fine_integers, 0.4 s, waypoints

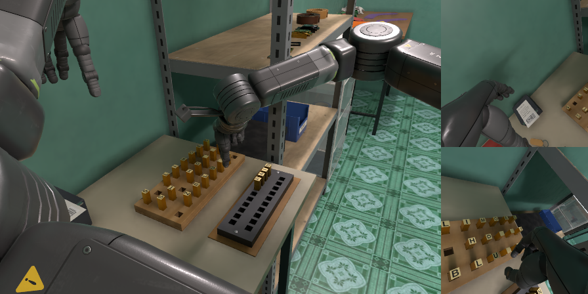R 588 -123 862, 0 0 -100, 78 -62 0, 10, tips 15 29 124, 15 64 125, 7 43 73, -10 40 65, -21 39 58. L 620 161 1133, 0 0 -100, -100 0 0, 96, tips 15 12 123, 21 -106 124, 4 -106 125, -13 -107 122, -28 -104 102. Base. Camera 139 345 1283, 60 -61 -51, -73 -68 -5
58755,-12307,86204,28277,13632,-68,965,1502,2891,12447,1547,6406,12543,652,4304,7311,-999,4031,6518,-2126,3893,5848,62016,16146,113279,22216,-22204,-32,9600,1508,1199,12309,2108,-10566,12423,400,-10620,12530,-1252,-10689,12155,-2813,-10438,10221,0,0,0

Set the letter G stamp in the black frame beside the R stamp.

64226,-9746,86089,30908,5320,53,989,1488,2887,12448,1507,6344,12535,603,4390,7454,-1012,4019,6513,-2126,3893,5948,62044,16211,113260,22214,-22211,-48,9600,1508,1197,12309,2108,-10566,12423,400,-10620,12530,-1252,-10689,12155,-2813,-10438,10221,-5,3,0
